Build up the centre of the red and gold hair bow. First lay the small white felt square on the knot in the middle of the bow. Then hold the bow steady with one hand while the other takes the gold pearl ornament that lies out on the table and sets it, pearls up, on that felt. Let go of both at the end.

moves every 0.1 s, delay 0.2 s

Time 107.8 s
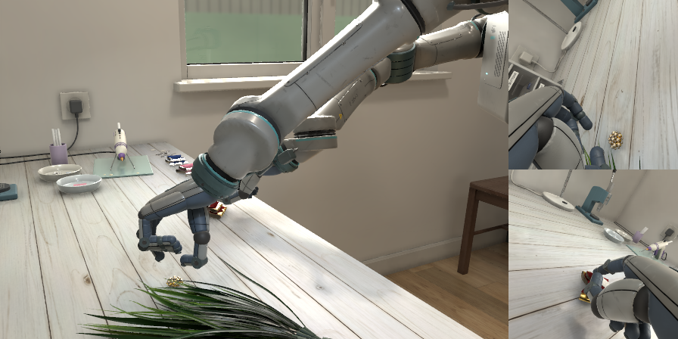C515 R489579469471595492413477543000t533578595i529610616m505529574r492526568l481528565e577509526 L470573402490598482594503465010t517473604i517432605m506464587r491468578l482468570e567478398

R514500511500500505500
R515504511500500506500
R511506507500500505500
R506506504500500503500
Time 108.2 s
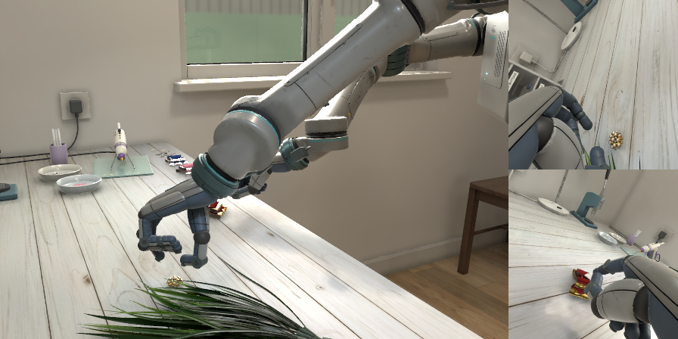C515 R493578472465593492414472543000t533578595i529610616m505529574r492526568l481528565e575506532 L470573402490598482593503465010t517473604i517432605m506464587r491468578l482468570e567478398

hold
R500502501
hold
R500500500
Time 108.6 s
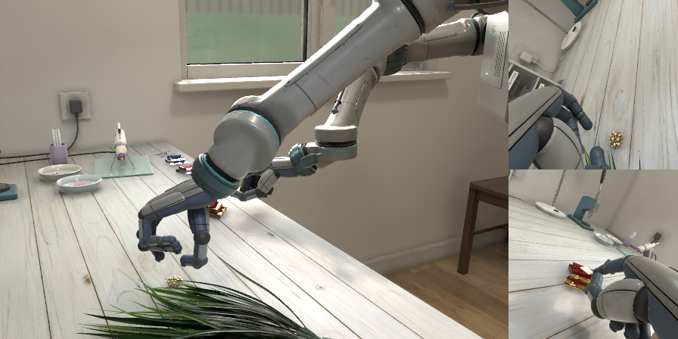C515 R496580474461592492416468543000t533578595i529610616m505529574r492526568l481528565e575505535 L470573402490598482594503465010t517473604i517432605m506464587r491468578l482468570e567478398

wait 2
R499501499
R499502499501500500500
hold
R500502500
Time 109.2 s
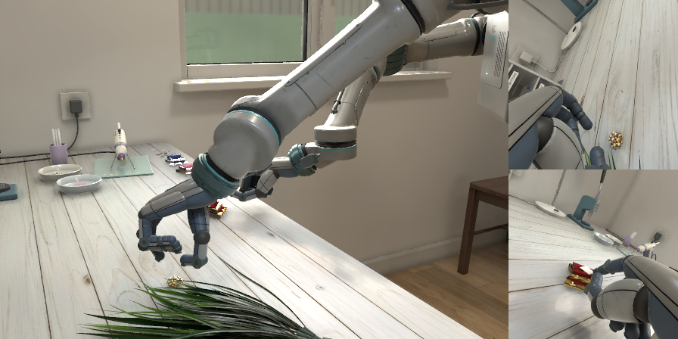C515 R495580474461592492416468543000t533578595i529610616m505529574r492526568l481528565e575505535 L470573402490598482594503465010t517473604i517432605m506464587r491468578l482468570e567478398

hold
R501501500
hold
hold
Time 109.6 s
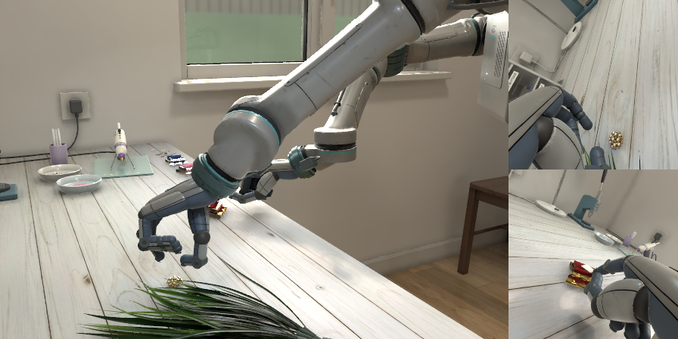C515 R495581474461592492416468543000t533578595i529610616m505529574r492526568l481528565e575506534 L470573402490598482594503465010t517473604i517432605m506464587r491468578l482468570e567478398

R500500500
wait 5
R500501500
hold
R501501500
hold
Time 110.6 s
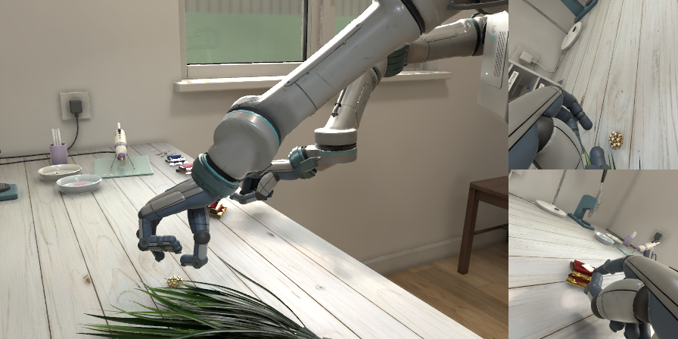C515 R496581474461592492416468543000t533578595i529610616m505529574r492526568l481528565e575506534 L470573402490598482594503465010t517473604i517432605m506464587r491468578l482468570e567478398

hold
hold
hold
hold
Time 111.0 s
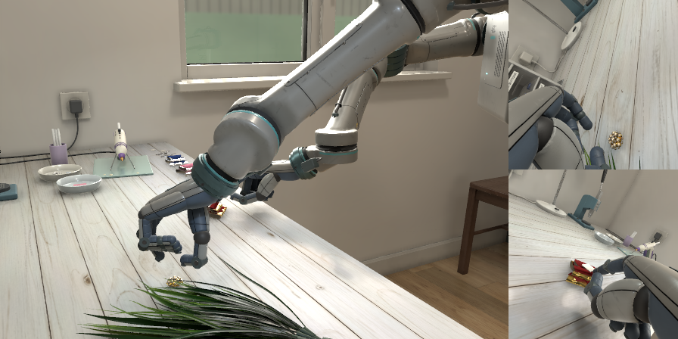C515 R496582474461592492416468543000t533578595i529610616m505529574r492526568l481528565e575506534 L470573402490598482594503465010t517473604i517432605m506464587r491468578l482468570e567478398

hold
hold
R500501500
R501501500
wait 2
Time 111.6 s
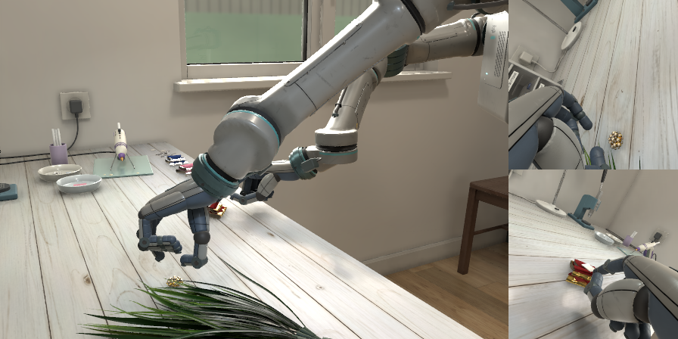C515 R496582474461592492416468543000t533578595i529610616m505529574r492526568l481528565e575506534 L470573402490598482594503465010t517473604i517432605m506464587r491468578l482468570e567478398

hold
hold
Ri500500499
hold
hold
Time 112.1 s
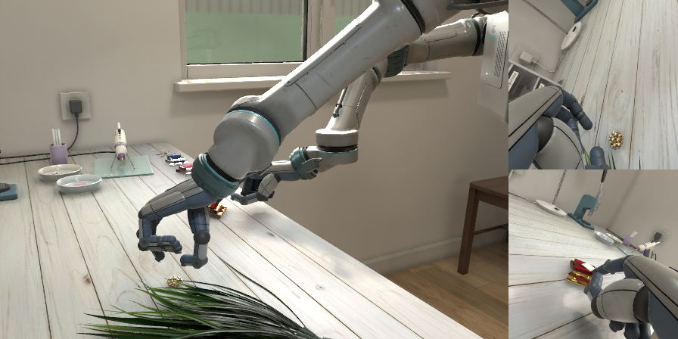C515 R496582474461592492416468543000t533578595i529610616m505529574r492526568l481528565e575506534 L470573402490598482594503465010t517473604i517432605m506464587r491468578l482468570e567478398

hold
hold
Ri500500501
hold
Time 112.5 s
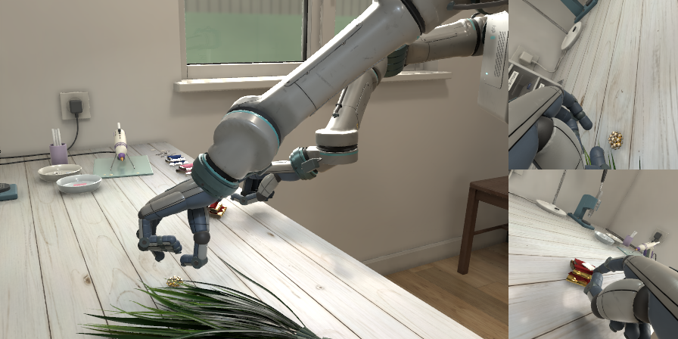C515 R496582474461592492416468543000t533578595i529610615m505529574r492526568l481528565e575506534 L470573402490598482594503465010t517473604i517432605m506464587r491468578l482468570e567478398

hold
hold
hold
R500501499
hold
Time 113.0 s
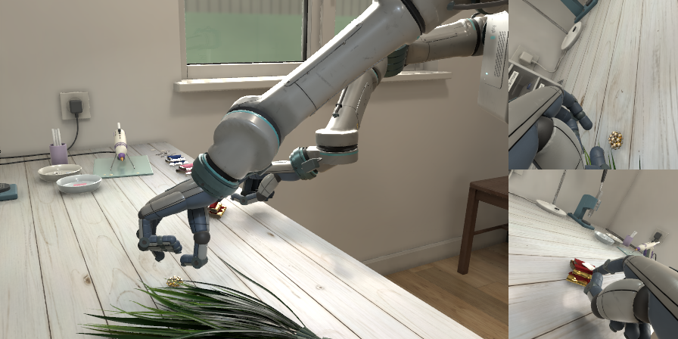C515 R496582474461592492416468543000t533578595i529610616m505529574r492526568l481528565e575506534 L470573402490598482594503465010t517473604i517432605m506464587r491468578l482468570e567478398

hold
Ri500499500
hold
hold
R501500500
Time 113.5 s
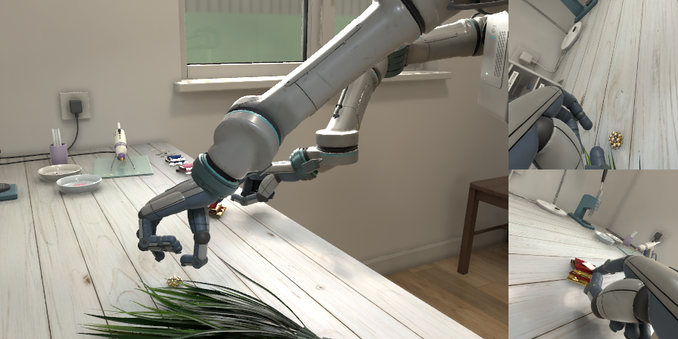C515 R496582473461592492416468543000t533578595i529610616m505529574r492526568l481528565e575506534 L470573402490598482594503465010t517473604i517432605m506464587r491468578l482468570e567478398

Ri500501500
hold
hold
hold
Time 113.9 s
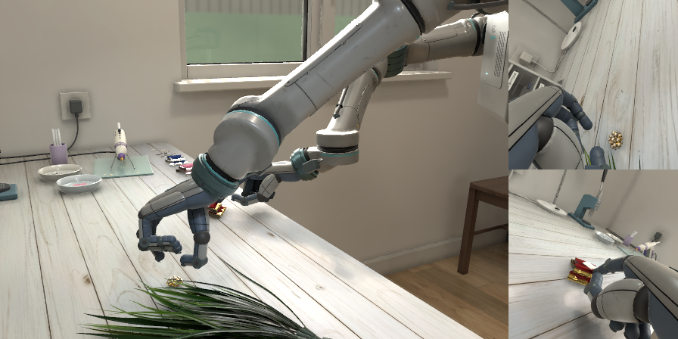C515 R496582473461592492416468543000t533578595i529610616m505529574r492526568l481528565e575506534 L470573402490598482594503465010t517473604i517432605m506464587r491468578l482468570e567478398

R500501500
R500502500
R501502500
Ri500499500
R500501500
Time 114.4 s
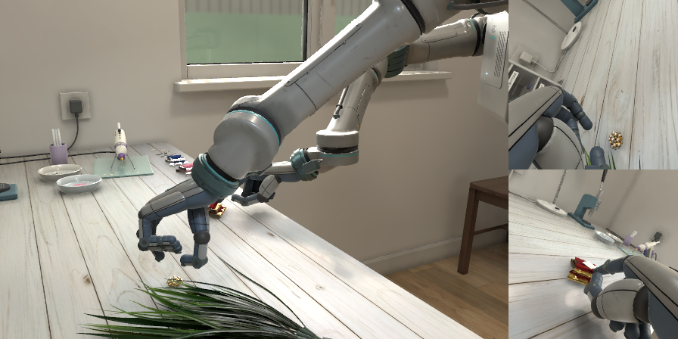C515 R496582473461592492416468543000t533578595i529611616m505529574r492526568l481528565e575506534 L470573402490598482594503465010t517473604i517432605m506464587r491468578l482468570e567478398

hold
hold
hold
hold
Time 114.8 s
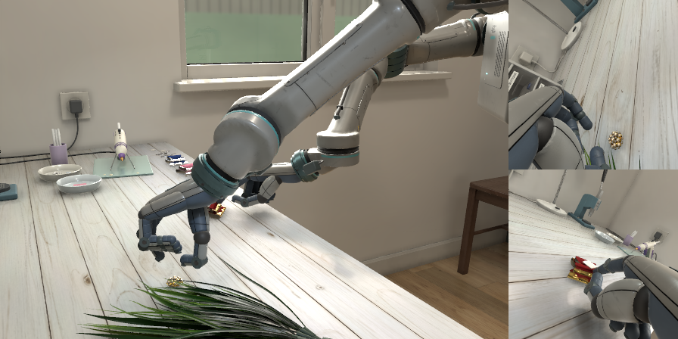C515 R497583473461592493416468543000t533578595i529610616m505529574r492526568l481528565e575507534 L470573402490598482594503465010t517473604i517432605m506464587r491468578l482468570e567478398

hold
R501501500
R501502499
hold
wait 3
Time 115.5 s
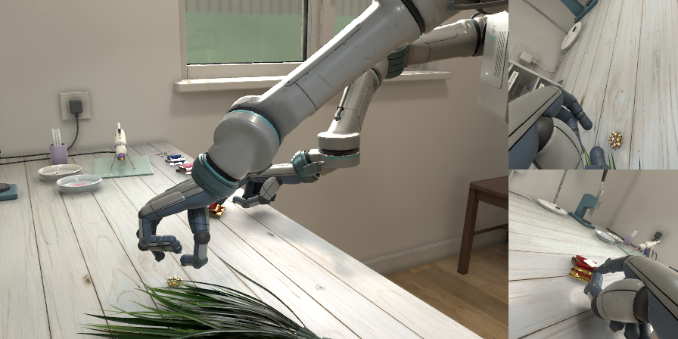C515 R497583473461592492416468543000t533578595i529610616m505529574r492526568l481528565e575507534 L470573402490598482594503465010t517473604i517432605m506464587r491468578l482468570e567478398

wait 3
L500503501
L501507503
L502511504
L502512503
L501511502
L501511501
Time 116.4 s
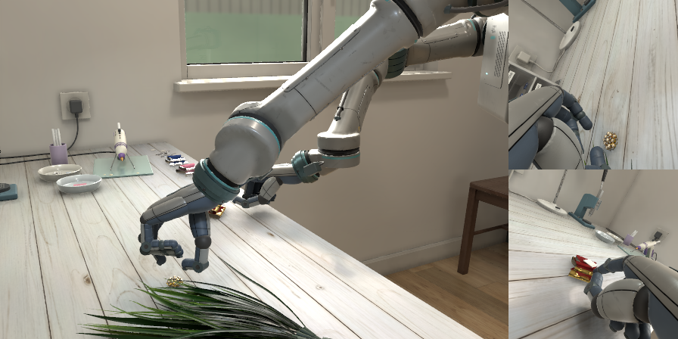C515 R497583473461592492416468543000t533578595i529610616m505529574r492526568l481528565e575507534 L470576403490598482593503465010t517473604i517432605m506464587r491468578l482468570e566479399

L501510500
L500507499
L500505500
hold
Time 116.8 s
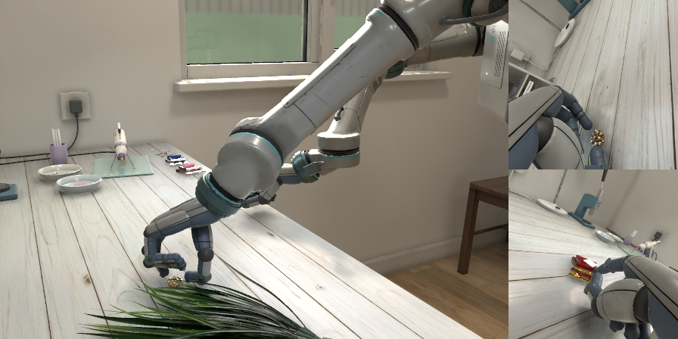C515 R497583473461592493416468543000t533578595i529610616m505529574r492526568l481528565e575507534 L470581403490598482593503465010t517473604i517432605m506464587r491468578l482468570e565482399

L500502500i500499500
hold
hold
L500502500
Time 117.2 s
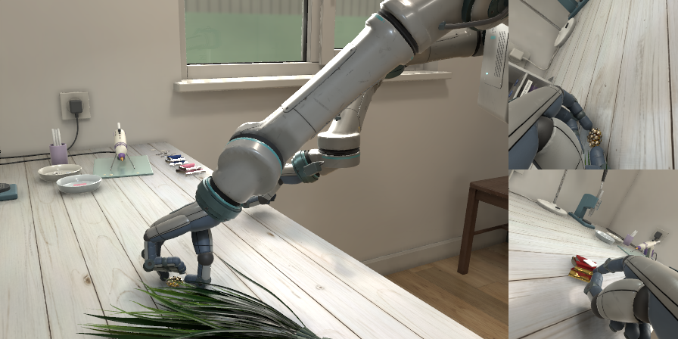C515 R497583473461592492416468543000t533578595i529610616m505529574r492526568l481528565e575507534 L470581403489598482593504465010t517473604i518433605m506464587r491468578l482468570e565483399

hold
hold
R500497500 Li499498501
R499493500
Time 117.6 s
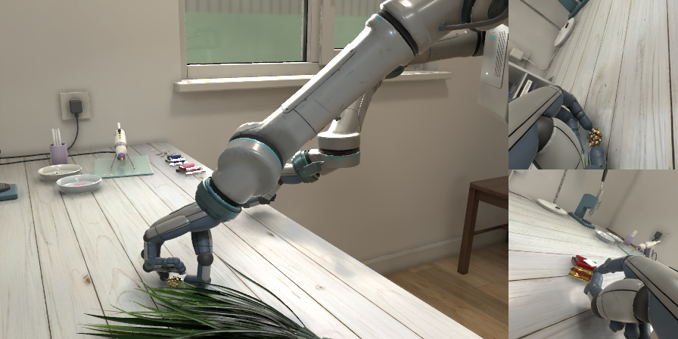C515 R497583473461592492416468543000t533578595i529610616m505529574r492526568l481528565e575507534 L470581403489598482594504465010t517473604i518433604m506464587r491468578l482468570e565483399

R496492501
R493495502 Li499498502
R493498502
R495501501 Li499497502
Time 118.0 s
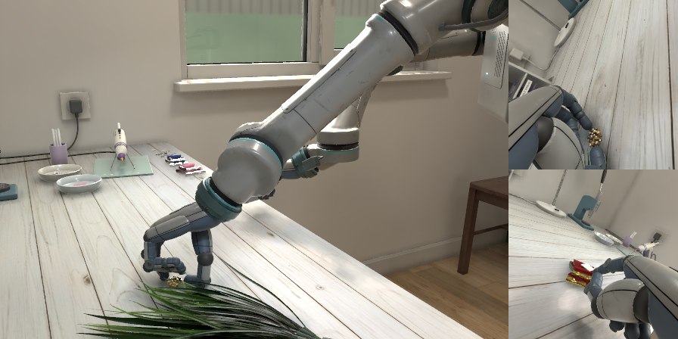C515 R496580474461592493416468543000t533578595i529610616m505529574r492526568l481528565e575505534 L470581403489598482593504465010t517473604i518433605m506464587r491468578l482468570e565483399

R497503500
R498503500
R500502500
R500502500
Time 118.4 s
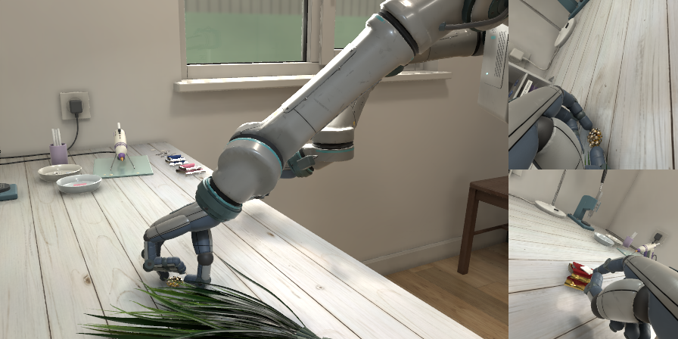C515 R494581474461592492416468543000t533578595i529610616m505529574r492526568l481528565e575506534 L470581403489598482593504465010t517473604i518433605m506464587r491468578l482468570e565483399

hold
Li499496502
hold
hold
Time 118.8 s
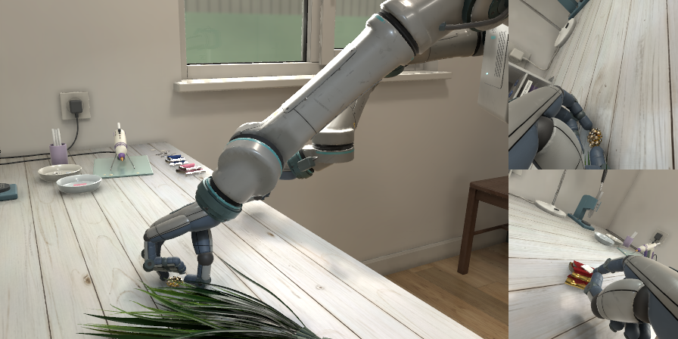C515 R494581474461592492416468543000t533578595i529610616m505529574r492526568l481528565e575506534 L470581403489598482593504465010t517473604i517432605m506464587r491468578l482468570e565483399

hold
hold
hold
R499501500 Li499496501
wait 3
R500502500
R500503500
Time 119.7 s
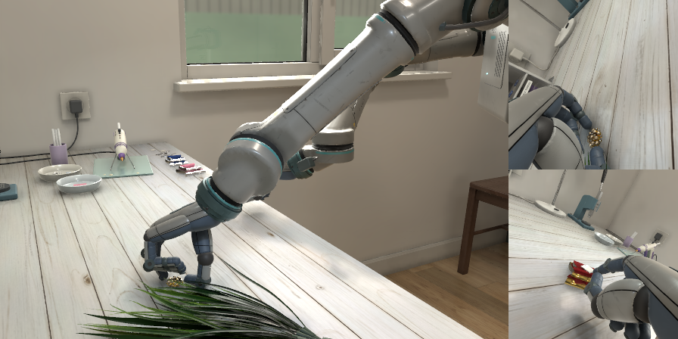C515 R494581474461592492416468543000t533578595i529610616m505529574r492526568l481528565e575506534 L470581403489598482593504465010t517473604i517431605m506464587r491468578l482468570e565483399

hold
Li499498502
hold
hold
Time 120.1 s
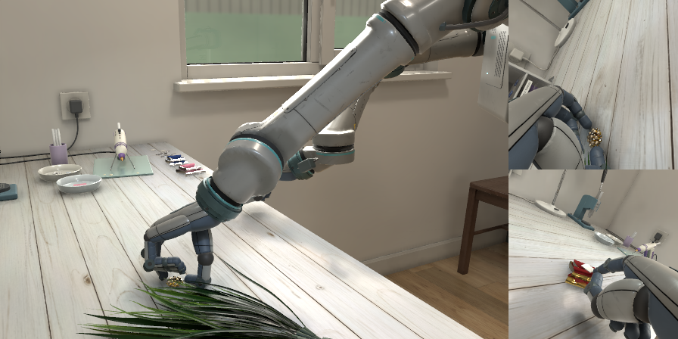C515 R494582474461592492416468543000t533578595i529610616m505529574r492526568l481528565e575507534 L470581403489598482593504465010t517473604i517431606m506464587r491468578l482468570e565483399

Li500498501
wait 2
Ri499500500 Lt500495500i500505500
hold
Li501505499
Li501505499
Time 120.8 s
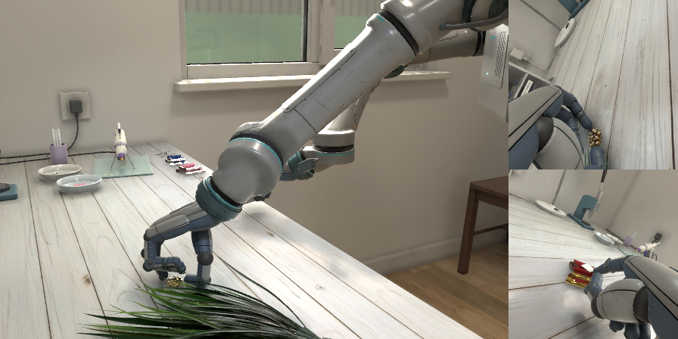C515 R494582474461592493416468543000t533578595i529611615m505529574r492526568l481528565e575507534 L470581403489598482593504465008t517471604i517433606m506464587r491468578l482468570e565483399

Li501505499
Ri500498501 Lt500502499i500502499
Lt500499498i500502499m501501496r500501496l501500497
Li500501499m501502496l502501496
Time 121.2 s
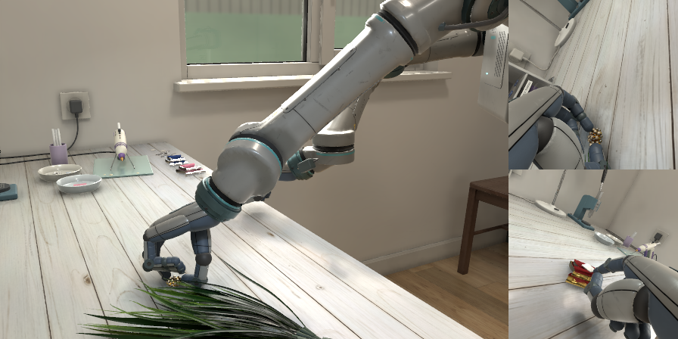C515 R494582474461592493416468543000t533578595i529611615m505529574r492526568l481528565e575507534 L470581403489598482593504465004t517469605i518437605m506464587r491468578l482468570e565483399

Lt500496499i500503500m501502496r500501496
Lm500502496r500501496l501501496
R499501500 Lt501497499m500502496r500501496
Lm500501496r500501496l501500497
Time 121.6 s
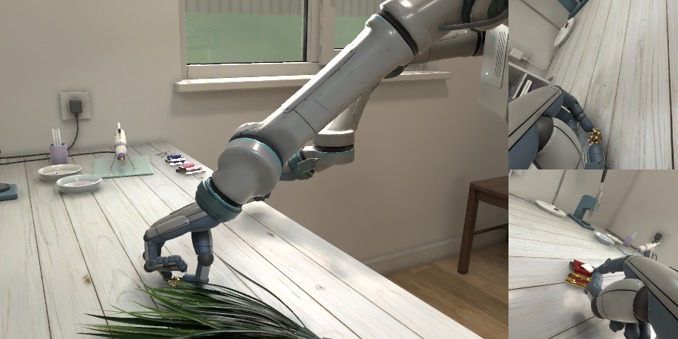C515 R494582474461592493416468543000t533578595i529610616m505529574r492526568l481528565e575507534 L470582403490598482593503465003t517469604i518437604m507466583r492469575l483469566e565483399

Ri499499500 Lm500500497r500501496l501500498
L499501500
L500498500m500500497r500500497
L500495499
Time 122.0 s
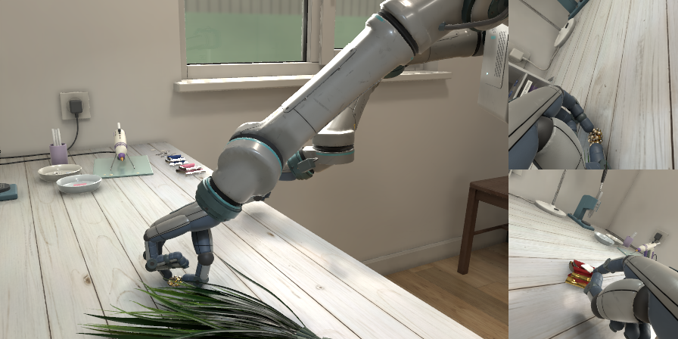C515 R494582474461592493416468543000t533578595i529610616m505529574r492526568l481528565e575507534 L470581403489598482593504465002t518469605i518437605m507467578r492471570l483469562e565483399

Ri499498501 L500486500
L499477501
L499476509500502500500
L500482519500506500500
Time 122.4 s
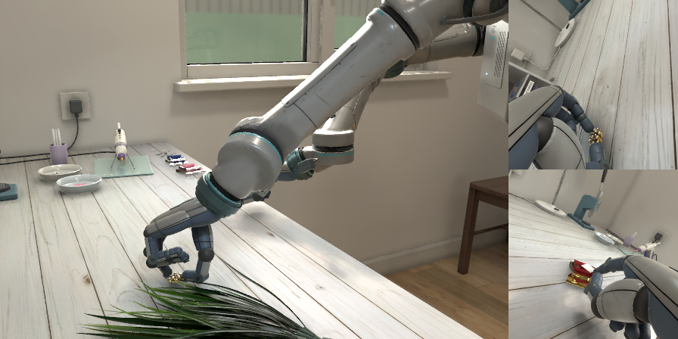C515 R494582474461592493416468543000t533578595i529610615m505529574r492526568l481528565e575507534 L470579403490598482593503465002t518469604i518437605m507467576r492471569l483469562e565480399

Ri500499501 L500486530500510500500
L501489540500512500500
L501492545500513500500
Ri500499500 L501494547500514500500
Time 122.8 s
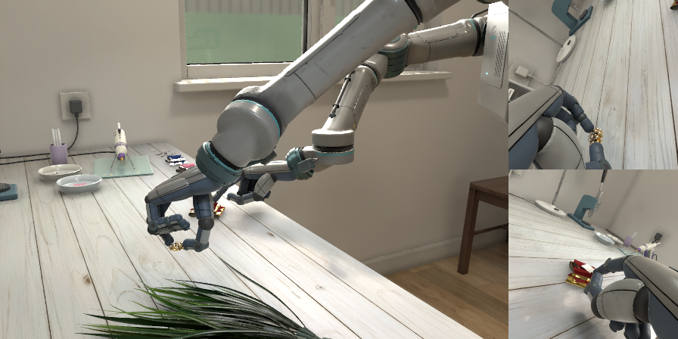C515 R494582474461592493416468543000t533578595i528610616m505529574r492526568l481528565e575507534 L470570411488598483590504457002t518469604i518437605m507467575r492471569l483469562e567474400

Ri500501500 L502497548500514500500
L502499547501513500500
L501501545501513499500
L501502547501514500500
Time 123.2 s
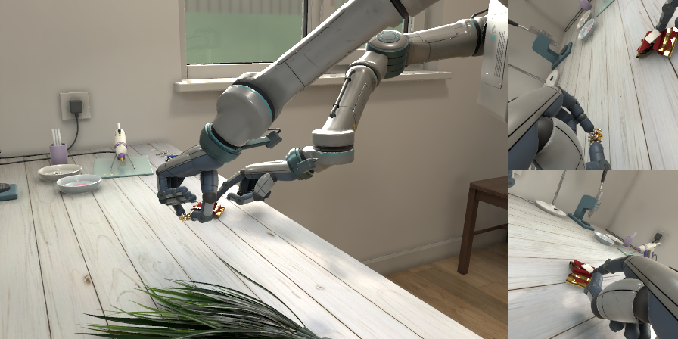C515 R494582474461592493416468543000t533578595i529610616m505529574r492526568l481528565e575507534 L471567432484598485579503439002t518469604i518437605m507467575r492471569l483469562e565473403

Ri500499500 L502503547500514500500
R500501500499500500500i500497501 L502504548500514500500
Ri500499500 L501505544501512500500
Ri500501499 L502506539501511500500
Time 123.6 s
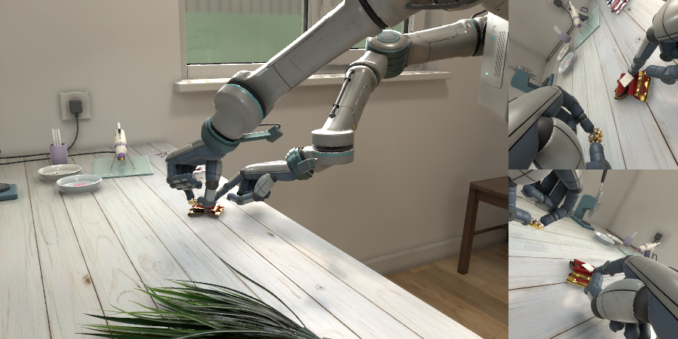C515 R494582474461592492416468543000t533578595i529611616m505529574r492526568l481528565e575507534 L472568455482598489563503422002t518469604i518437605m507467575r492471569l483469562e560478410

Ri500500499 L501505530500509500500
Ri500498500 L501505522500507500500
L500503513501504500500
hold
